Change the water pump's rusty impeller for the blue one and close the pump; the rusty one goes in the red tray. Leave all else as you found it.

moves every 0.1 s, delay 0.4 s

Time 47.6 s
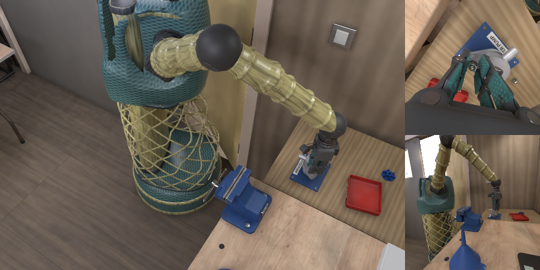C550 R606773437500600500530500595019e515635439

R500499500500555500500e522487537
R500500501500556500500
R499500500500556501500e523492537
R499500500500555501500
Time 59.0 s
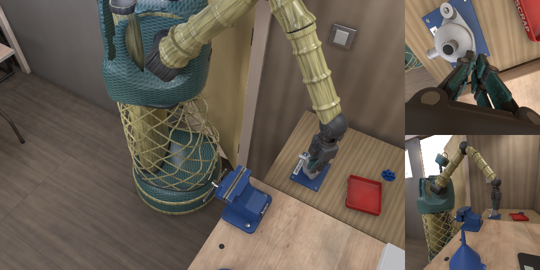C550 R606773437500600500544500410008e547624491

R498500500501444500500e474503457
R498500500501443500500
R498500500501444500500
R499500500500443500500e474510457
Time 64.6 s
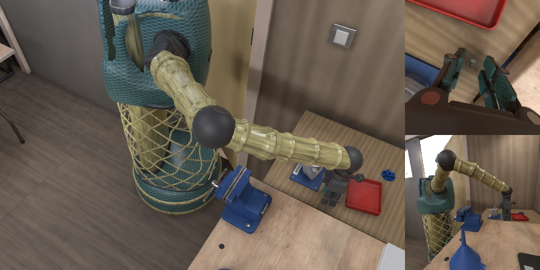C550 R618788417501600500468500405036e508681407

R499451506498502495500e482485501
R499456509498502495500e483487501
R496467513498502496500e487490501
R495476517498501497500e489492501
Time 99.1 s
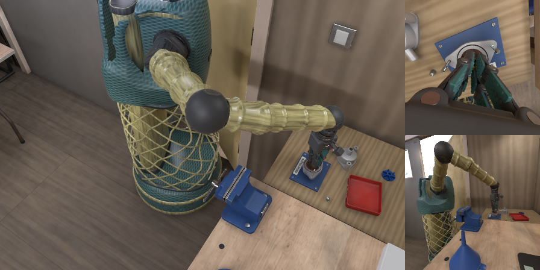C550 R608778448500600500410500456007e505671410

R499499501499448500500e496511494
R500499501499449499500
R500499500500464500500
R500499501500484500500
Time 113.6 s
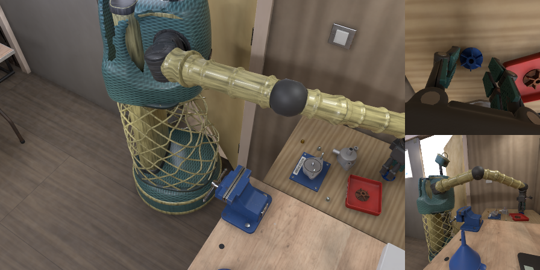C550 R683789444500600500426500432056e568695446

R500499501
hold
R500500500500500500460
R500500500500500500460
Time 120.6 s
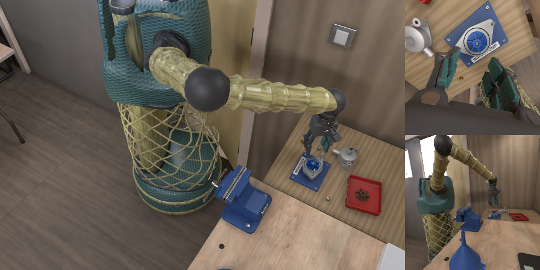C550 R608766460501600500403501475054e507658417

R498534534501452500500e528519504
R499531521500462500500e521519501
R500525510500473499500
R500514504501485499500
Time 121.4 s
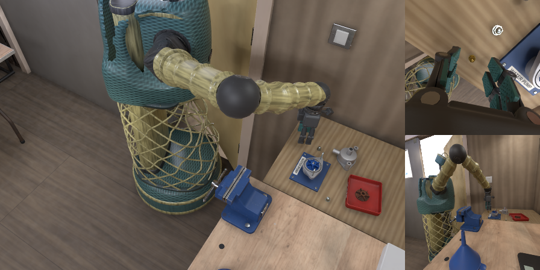C550 R607788486500600500488500401054e526669421

R500515500
R500516500
R500512500
hold
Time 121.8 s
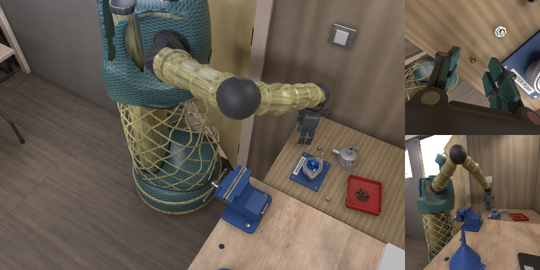C550 R607788486500600500487500401053e526669420

R499501501
hold
R500500500
hold
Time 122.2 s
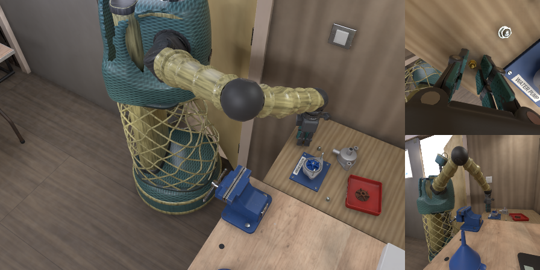C550 R607794486500600500487500401026e529671421

hold
R500500501500500500474
hold
hold
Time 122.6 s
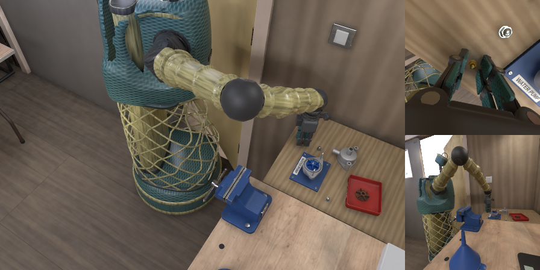C550 R607794486500600500487500401026e529671421

hold
R500494498500499500500
R500483495500497500500e489497495
R500472487500495500500e480495491
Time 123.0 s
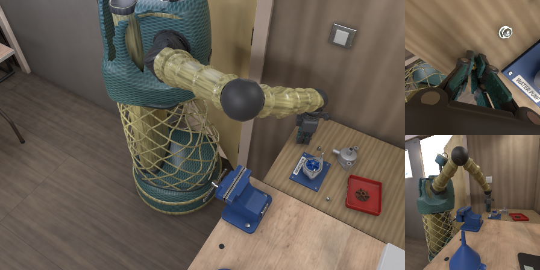C550 R607794486500600500487500401007e529671421

R500466476500494500500e472495487
R501463468500493500500e468496486
R502462464499493500500e468498486
R502462464499493501500
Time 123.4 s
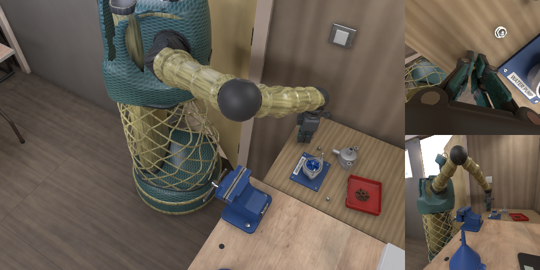C550 R607787483500600500491500400007e524670419

R501462464499493501500
R501463465499493500500
R501465467499493500500
R502472472499494500500e483502494
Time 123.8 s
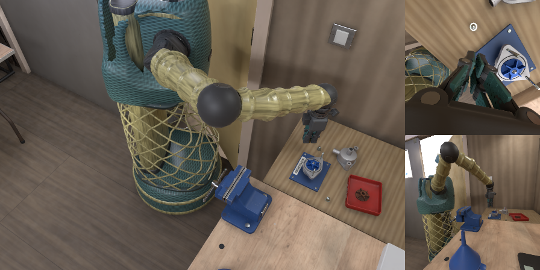C550 R607771468500600501502501400004e510669413

R502483480499496500500
R501500486500497501500
R501515491500497501500
R500529494499495500500
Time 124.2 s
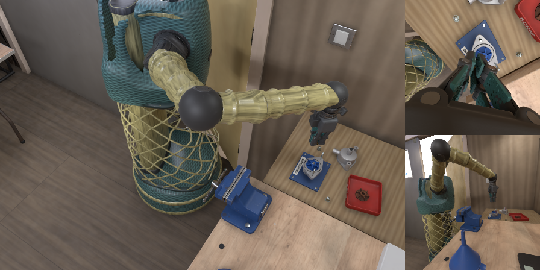C550 R608756454501600501512500401004e500668409

R500540496499494499500
R500539498500495499500e507516495
R500527499500496500500
R500516500
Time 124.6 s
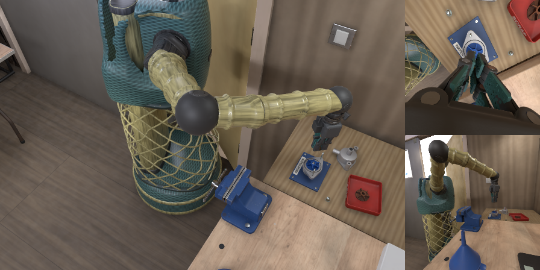C550 R608762449499600500518500402004e500671408

R500508501500499500500
R500505502
R500505501
R499504500
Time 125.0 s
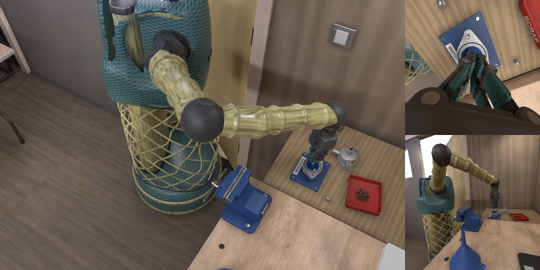C550 R608775448500600500524500403004e503676407

hold
R500499501
hold
hold
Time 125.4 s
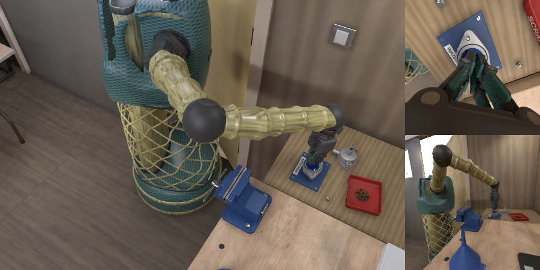C550 R608777448500600500524500403004e503677407

R500501501
R500502501
R500504501
R500504501500503499500
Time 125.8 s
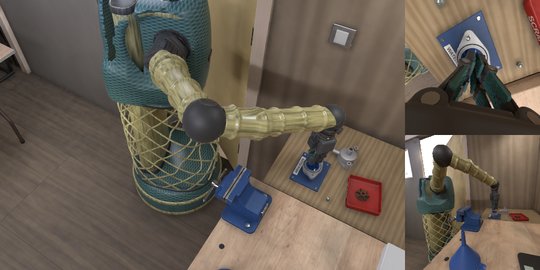C550 R608777448500600500524500403004e503676407

R500502500500521500500e501499501
R500501501500541500500
R500501501500551500500e502491504
R500501501501552500500
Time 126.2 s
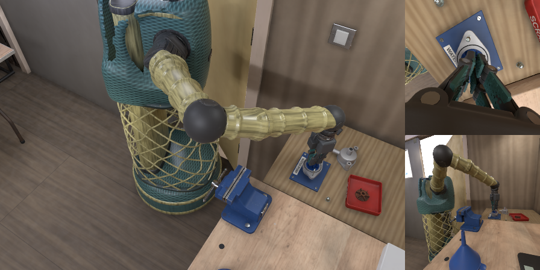C550 R608778449500600500518500402004e504677407

R500501500501552500500
R500500501500553500500e503489506
R500500501500553501500
R500500501501552501500
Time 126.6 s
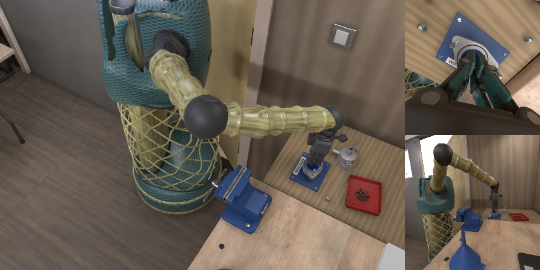C550 R608778448500600500456500410004e504673409

R500500501501552500500e505486509
R500500501500553500500
R500500501500553501500e506485510
R500500501501553501500
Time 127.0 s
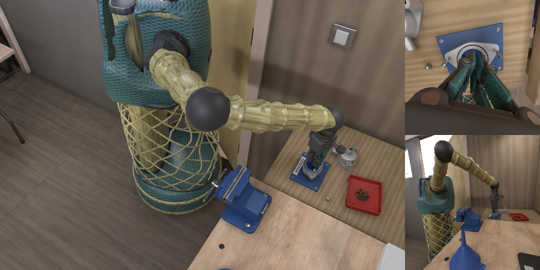C550 R608778448500600500405500468004e506668412

R500500501501554500500e506483512
R500500501500555500500
R500500501500555501500e509480516
R500500501501555501500
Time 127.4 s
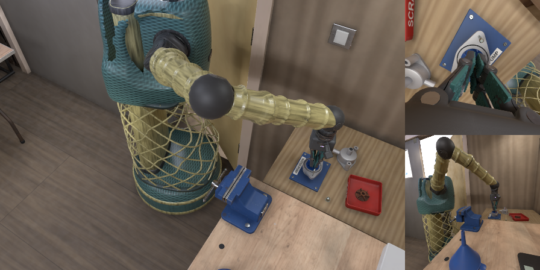C550 R608778448500600500411500545004e508661416

R500500501501555500500e511479520
R500500501500554501500
R500500501500555501500e514477526
R500500501500555501500
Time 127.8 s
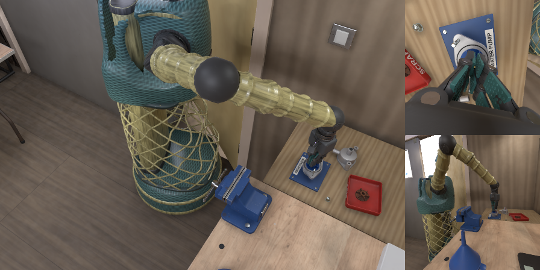C550 R608778448500600501482499598004e512652423

R500500501500555501500e516477530
R500500501500554501500
R500500501500555501500e518479534
R500500501500555501500
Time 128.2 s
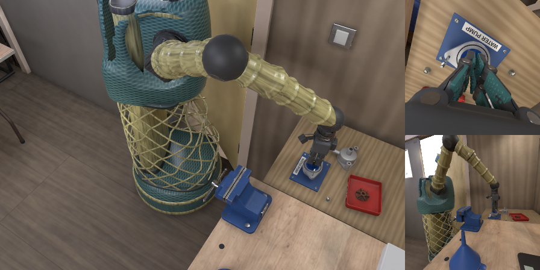C550 R608778448500600500560500580004e518642434

R500500501500554501500
R500500501500554501500e520485537
R500500501500555501500
R500500501500555501500e520490538
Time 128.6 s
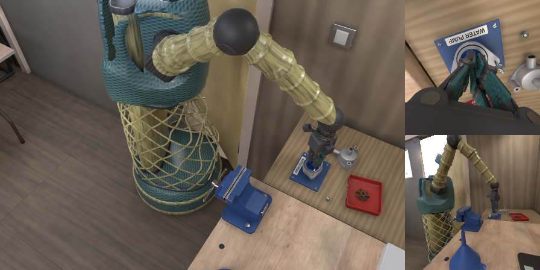C550 R608778449500600500598499521004e526633449

R500500501500554501500
R500500501500554501500
R500500501500551501500e520495536
R500500501499544501500
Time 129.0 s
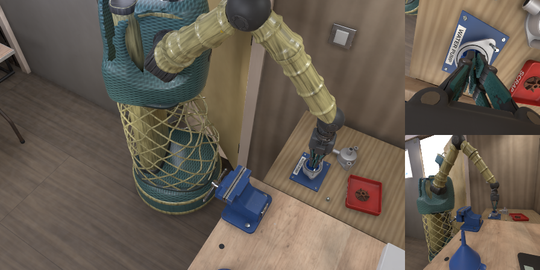C550 R609778449500600500582500442004e534627465

R500500501499535501500
R500500501500525501500e509500518
R500500501500515501500
R500500501500506500500
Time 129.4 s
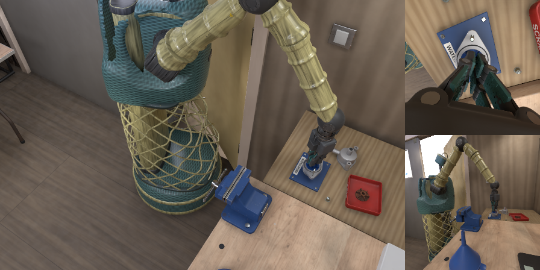C550 R609778449500600501520500402004e542625480

R500500501500501500500
hold
hold
R500500501500499500516
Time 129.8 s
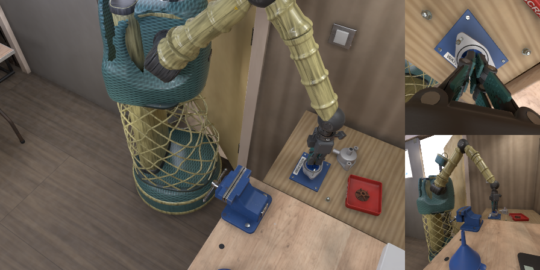C550 R609778449500600500495500400004e545625485

hold
hold
R500500500500498500500
R500500500500492500500
R500499500500485500500
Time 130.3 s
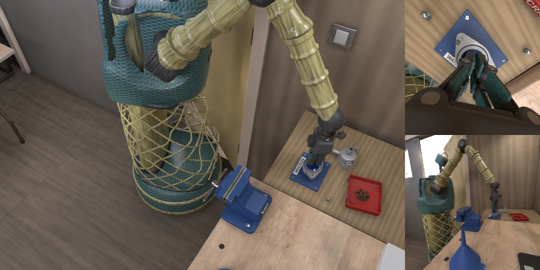C550 R609778449500600500495500400019e545625485

R500499500500475500500e490500481
R500500500500465500500
R500500500500455500500
R500499501500448500500e480504463
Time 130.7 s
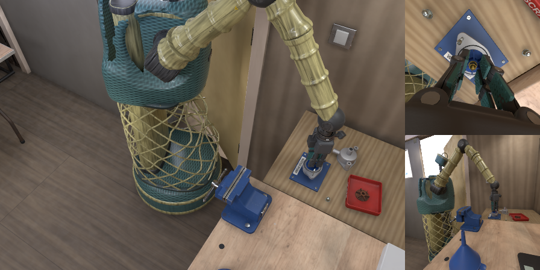C550 R609778449500600500503500400022e544625483

R500499501500445499500
R499500500500444499500
R500500500500444500500e479512460
R500500501500445500500
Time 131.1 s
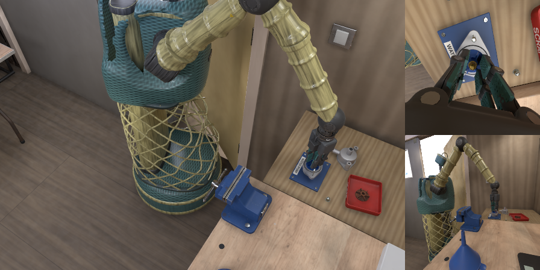C550 R609778449500600500557500418022e537626470

R500500500500445500500e479517460
R499500500500445500500
R500500500500445500500e480521462
R500500501500444499500
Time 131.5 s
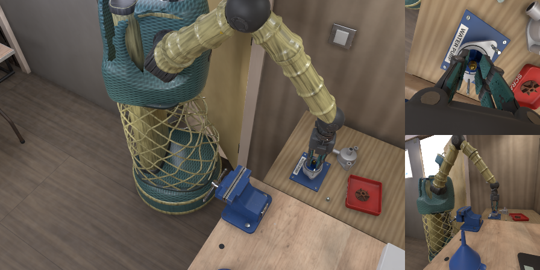C550 R609778449500600500599500488022e528631454

R500500501500444499500
R500499501500445500500e484525469
R500499501500445500500
R500500500500444500500e486525473
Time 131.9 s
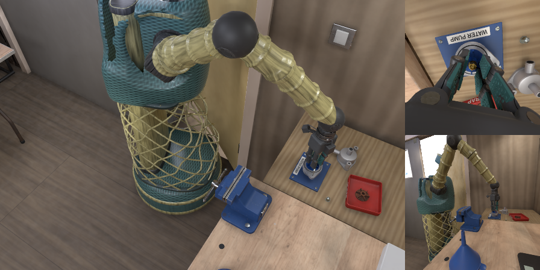C550 R608778449500600500576500565022e520640437

R500500500500444499500
R500500501500445499500e489523479
R500500501499446500500
R500500500499447500500e492521484
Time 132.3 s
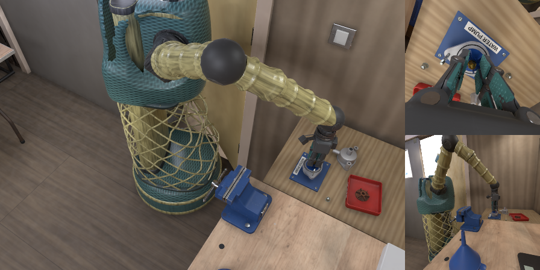C550 R608778449500600500502500600022e513650425

R500500501500447500500
R499500501500447499500e492519487
R500499501500447499500
R500500501499446500500e495517489
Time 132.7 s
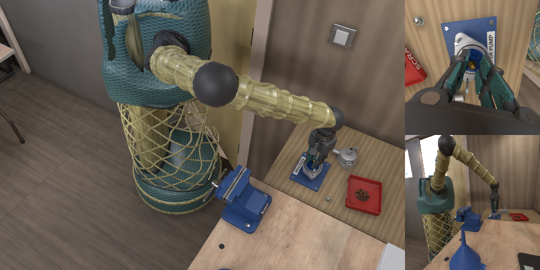C550 R608778448500600500428500570022e509659417

R500500501499446500500
R500500500500447500500
R500500500500447500500e496515492
R500499501500447499500
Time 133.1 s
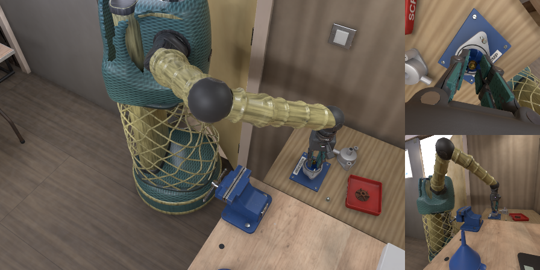C550 R608779449500600500400500498022e507667412

R500500501500447499500
R500499501499447500500e497511494
R500499500499457500500
R500500500500478500500
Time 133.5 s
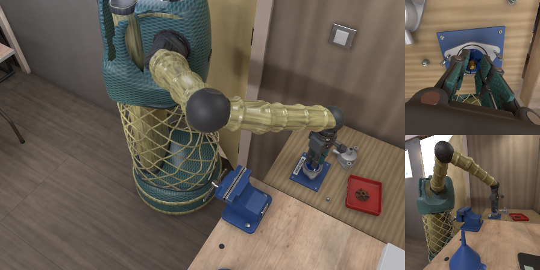C550 R608779449500600500432500427022e505673409

hold
R500499501500499500500
hold
hold
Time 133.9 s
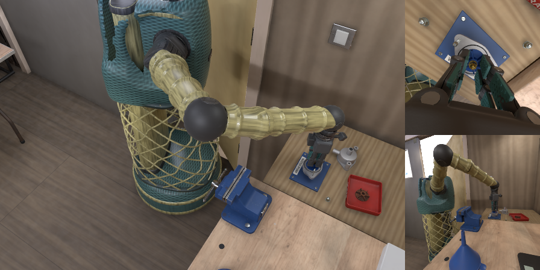C550 R608779448500600500493500400022e504676407

R500500501500501500478
hold
R500500501500500500500
hold
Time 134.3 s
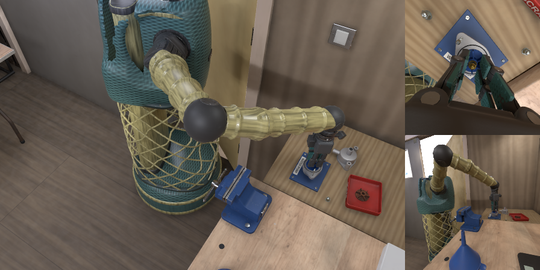C550 R608779448500600500495500400022e504676407

R500499501500510500500e503488506
R500500502500531500500e510463520
R500500501500547500500e511460523
R500500501500552501500
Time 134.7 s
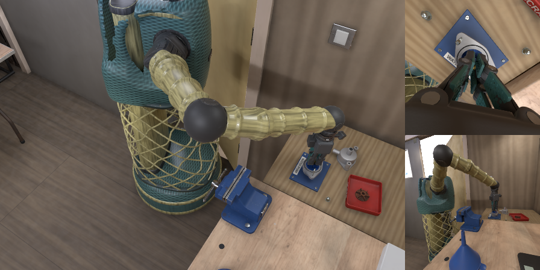C550 R608779449500600500494500400005e504676407

R500500501500553501500
R499500501500554500500e507481513
R500500501500554500500
R500500501501554501500
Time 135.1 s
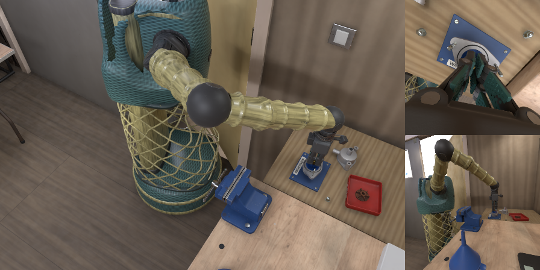C550 R608779448500600500440500420004e508663415

R500500501501555501500e510479519
R500500501500556501500
R499500501500556501500e512477523
R499500501500556501500
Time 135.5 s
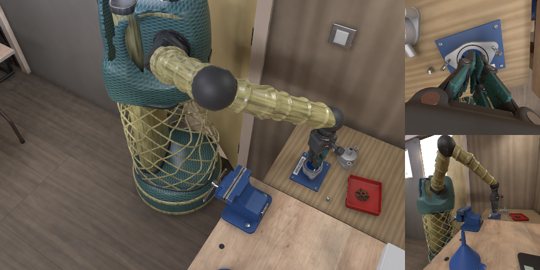C550 R608779448500600500402500478004e511654421

R499500501500556501500
R499500501500556501500e517477530
R500500501500556501500
R499500501500556501500
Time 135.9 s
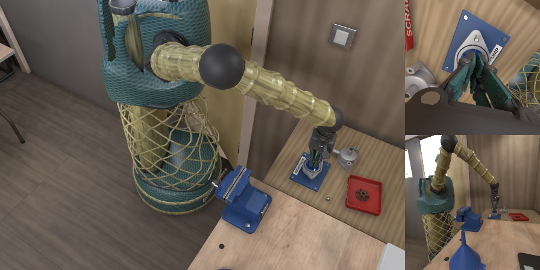C550 R608779448500600500418500558004e516644431

R499500501500556501500
R499500501500555501500e519483537
R499500501500555501500
R499500500500556501500
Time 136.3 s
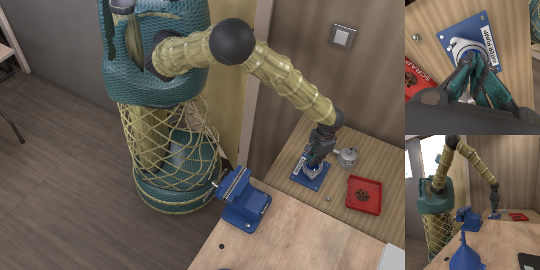C550 R608779449501600500488500599004e524634445

R499500500500556502500
R499500501500555502500e521492538
R499499500500556501500
R499499500500556501500
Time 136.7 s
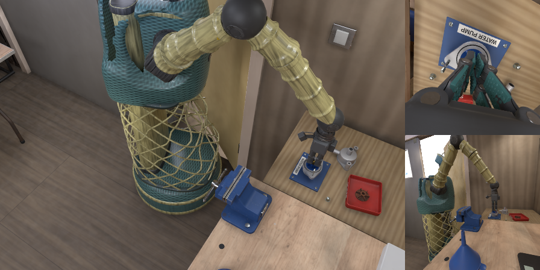C550 R608779449501600500566499575004e532628462

R499499500500555501500
R499499500500555501500e521500540
R499499500500556501500
R499499500500556502500e521505540
